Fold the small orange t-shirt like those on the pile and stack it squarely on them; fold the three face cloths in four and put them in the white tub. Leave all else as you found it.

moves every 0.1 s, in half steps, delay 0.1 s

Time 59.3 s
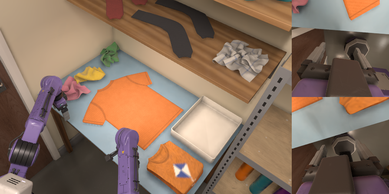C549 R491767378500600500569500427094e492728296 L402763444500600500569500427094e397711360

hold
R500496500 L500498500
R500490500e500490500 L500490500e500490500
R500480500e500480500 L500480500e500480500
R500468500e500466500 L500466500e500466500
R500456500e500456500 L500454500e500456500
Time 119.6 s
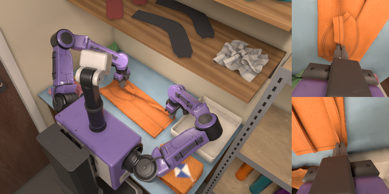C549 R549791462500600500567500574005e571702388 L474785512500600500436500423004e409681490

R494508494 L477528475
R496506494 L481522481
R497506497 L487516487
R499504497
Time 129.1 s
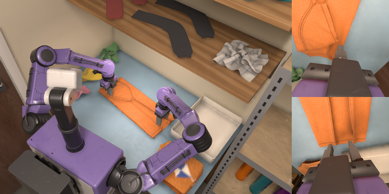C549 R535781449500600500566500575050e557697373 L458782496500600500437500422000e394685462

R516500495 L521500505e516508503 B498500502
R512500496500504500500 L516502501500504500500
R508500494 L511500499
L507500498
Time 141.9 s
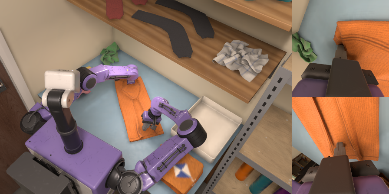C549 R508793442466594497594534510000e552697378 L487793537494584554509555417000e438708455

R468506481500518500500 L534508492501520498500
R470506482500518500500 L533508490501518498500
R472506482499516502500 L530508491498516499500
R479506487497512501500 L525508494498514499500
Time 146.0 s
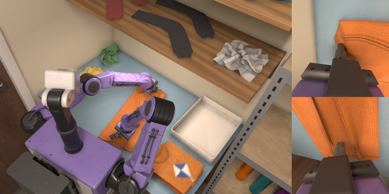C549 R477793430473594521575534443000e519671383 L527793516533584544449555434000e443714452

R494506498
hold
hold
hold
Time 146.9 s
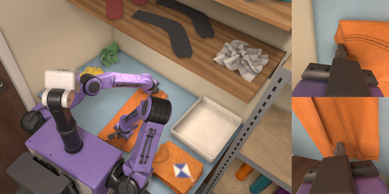C549 R476793430474594521574534441000e517670383 L528793514535583543448555435000e443714452

R500500500 L491498508
R501482498 L490478505
R503462497 L489456501
R506450496500496500500 L487442496497500501500
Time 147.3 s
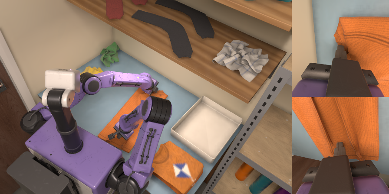C549 R476792430473594521574534441000e518669381 L527792515534584542448555435000e442711452

R507450492499490497510 L485442489495498503510
R509462491498480493507 L478456484492498506507
R511472491497468489500e528498478 L472470482489496507500e476466509
R511480491498462487504e528504486 L463478477487494508504
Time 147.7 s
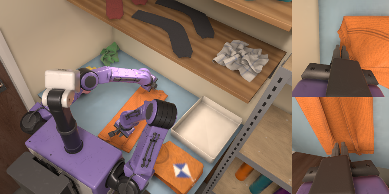C549 R477785428474595519578532446004e522667375 L524783514533585541447552433004e439704453

R512484489497458484505e527508490 L457482471484494509505
R515486488497456484500e523506493 L447484463484494509500
R515488486497456484500e519506494 L441486457484494509500
R517488487497456484500 L434488452484494509500
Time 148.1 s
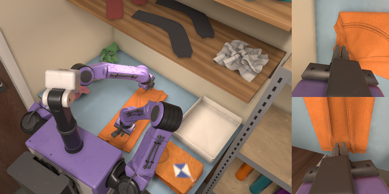C549 R479782427478597512590525465008e526668374 L517781509528590535448545427008e433697453

R518490485497456484505 L431488447484494509505
R518490483497456484500 L427490442484494511500
R518492483497456484500 L424490439484494511500
R518492483497456484500 L420492435484494511500
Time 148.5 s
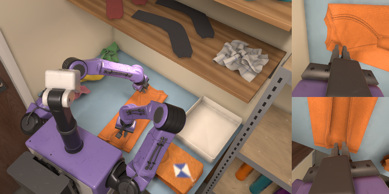C549 R482781425484599506598516487013e528669373 L507779501522593528448536423013e427687452

R518494483497456484504 L421494433484494509504
R516496484497456484500 L420496431484494509500
R516496484497456484503 L420496429482494511503
R516498484497456484500e506504502 L423496428482492511500
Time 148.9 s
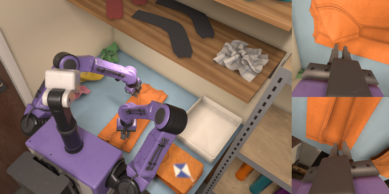C549 R485780422492600502599508511020e529669372 L495778490517596521449527418020e419679450

R516498484497456484503 L425498427484494511503
R513498485497456489500 L429500421486494510500
R513500485498454493503 L429500417486496510503
R511500485499454496500 L427502408489498509500
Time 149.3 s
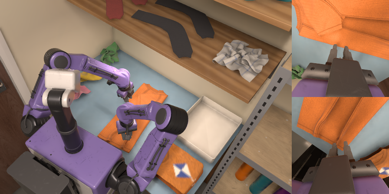C549 R487779420499600499594501534026e530669372 L483777479512598514451518415026e413673447

R510502482501454498503 L426502401489498509503
R510502482500454500500 L424504392491500509500e461462466
R509504480500454500504 L422506387491500509504
R508506482500454500500 L424508388491500509500
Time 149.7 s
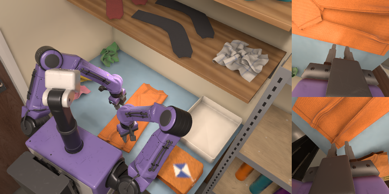C549 R489780417500600499582500557033e535671371 L472777463507599509451511414033e407666441

R506506483500452500503e534520494 L425510390489500509503
R505506485500452500500 L429510398489500509500
R504508487500454500500 L434512406489500509500
R503510491500458500500 L444516422491498508500
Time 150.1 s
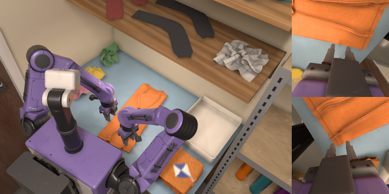C549 R490781414500600499565500576036e539674370 L461779446503600503450505413036e402662435

R502514494500464500500 L454520436492498506500
R501522496500476500500 L465528453494500504500
R501528498500486500503 L473534466497500503503
R500526500 L482532479
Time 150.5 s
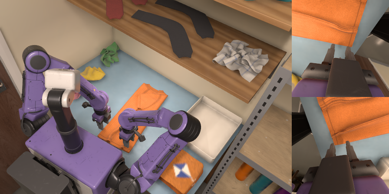C549 R490783413500600500550500587036e541677372 L454782437500600500451500413036e403661433

R500520500 L489526488
L494516494
R500506500
hold
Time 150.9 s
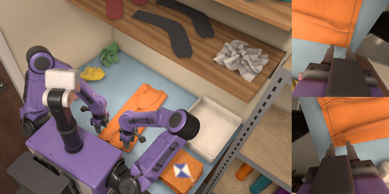C549 R491786413500600499549500587039e541677373 L452786435500600499451499413039e406661433

hold
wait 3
R500502500 L503502497
R501506498 L506506496
R501514498 L509514492
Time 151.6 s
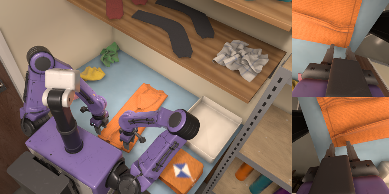C549 R490786413500600499549500587039e541678374 L452786434500600499451499413039e406662433

R501520498 L511520491
R500524500e501512515 L509524492
R500526500502502501500 L506526496501500498500
R500522500 L503524499
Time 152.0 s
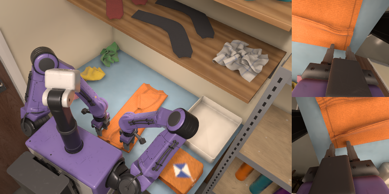C549 R491789413500600499549500587039e540679376 L454789433499600499451499413039e411663433

R500518500 L502518501
R500512500500500500500
R500506500500500500497 L500506500500500500497
R500502500500500500509 L500502500500500500509
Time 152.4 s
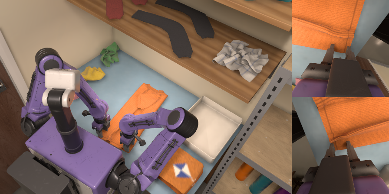C549 R491792413500600500549500587039e540680377 L454792433500600500451500413039e414664433

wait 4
R500502500
R500504500 L500504500
R500506500
R500506500 L500508500
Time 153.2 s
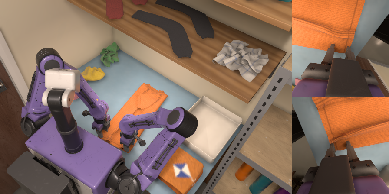C549 R491793413500600500549500587038e540680378 L454793433500600500451500413038e414664433

R500506500
R500506500 L500508500
hold
hold
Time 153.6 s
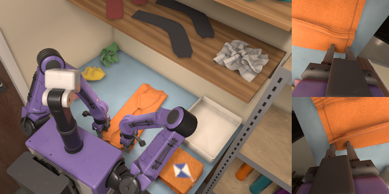C549 R491793413500600500549500587038e540680378 L454793433500600500451500413038e415664433

hold
R500504500
hold
R500506500 L500506500
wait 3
R500504500500500500494 L500504500500500500494
R501504503 L501504503
R503506505500500500490 L503504505500500500495
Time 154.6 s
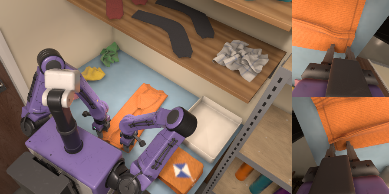C549 R491794413500600500549500587032e540680378 L454794433500600500451500413032e415664433

R504504506 L504506508
R506504508500500500497 L504506508500500500495
R506506508 L503504509
R506506508500500500494 L503504509502500501495
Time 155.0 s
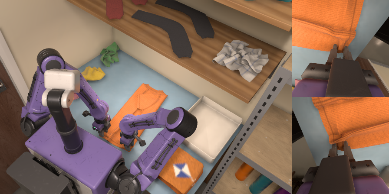C549 R491794414500600500549500587024e540681378 L454794434500600499451500413023e415665434

R506506508 L503506509
R506506508500500500495 L504506508502500501495
R506504508 L505506510
R506506508500500500495 L505504510500500500495
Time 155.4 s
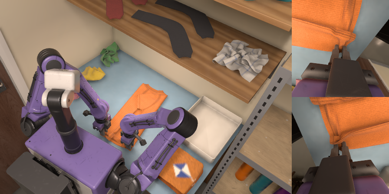C549 R491794415499600500549500587014e541681378 L455794435500600500451500413014e415665434

R506506508 L505506510
R506506508498500499497 L504506508500500500497
hold
L503504505
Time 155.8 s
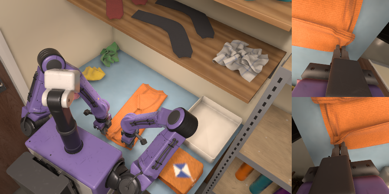C549 R492793416499600500549500587008e541682378 L455794436500600500451500413007e415665435

hold
L501506504
hold
R503504503
hold
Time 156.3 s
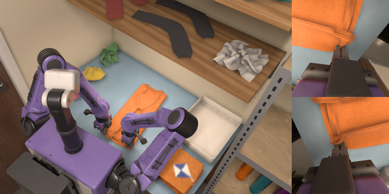C549 R492793416499600499549501587008e541682378 L456794436501600500451500413007e415665435

R503506503
R501506503
hold
hold
hold
hold
hold
hold
R501504503
hold
R501506503
hold
hold
hold
hold
R501504503
hold
R501506503
hold
hold
hold
hold
hold
R501504503
hold
R501506503
hold
hold
hold
hold
R501504503
hold
R501506503
hold
hold
hold
hold
hold
R501504503
hold
R501506503
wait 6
R501504503
hold
hold
R503500505 L501502504
R504494506503500499500 L502496507
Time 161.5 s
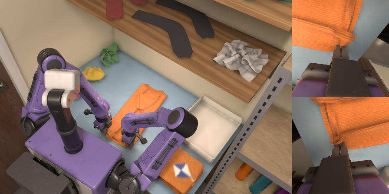C549 R492793416500600499549501587008e541681378 L456793436500600500451500413007e415665435

R507482511 L507484511
R508470515503498499500 L509470516
R510458520 L512456521501500503500
R515452526 L515450526
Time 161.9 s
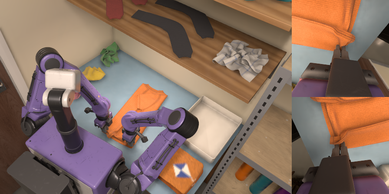C549 R493790418500600500549500587008e541680376 L457790438500600500451500413007e411664435

R517450531 L519448532
R520450534 L522450535
R521450539 L523452537
R523450539e511500487 L525452540
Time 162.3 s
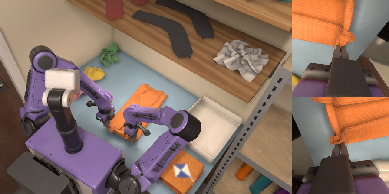C549 R496782423500600501549499587008e543679372 L460782443499600500451500413007e405663437

R524452542e509502491 L524452542
R524454542e507502492 L525454544
R525454544e504502495 L527454545
R525454544 L525456544
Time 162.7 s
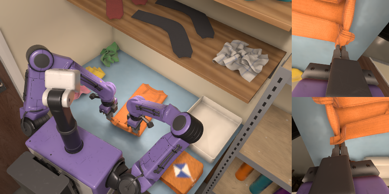C549 R500774430500600501549499587008e544679371 L464774450499600500451500413007e402664438

R524454542501502498500 L525454544
R524454542 L525456544503500499500
R524456542503502499500 L526456542
R523456544503500499500 L526456542503500497500
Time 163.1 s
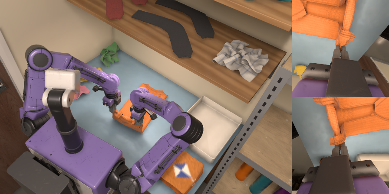C549 R504767437501600501549499587008e543678371 L468767457500600501451501413007e401664439

R525456544505500497500 L525456544
R525456544 L527456545503500497500
R525456544505500497500 L526458547
R525458544 L525458544505500497500
